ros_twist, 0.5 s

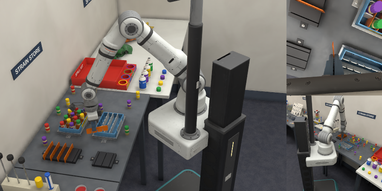R 333 401 91, 1 1 -100, 89 -45 0, 1. Base. Camera -846 1051 1190, 63 -52 -57, -66 -75 -4

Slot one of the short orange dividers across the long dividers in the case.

twist: {linear: {x: 0.024, y: -0.105, z: -0.012}, angular: {x: 0.01, y: 0.00, z: -0.80}}
gripper: {position: 0.000}
cmd_vel: {linear: {x: 0.000, y: 0.000}, angular: {z: 0.000}}
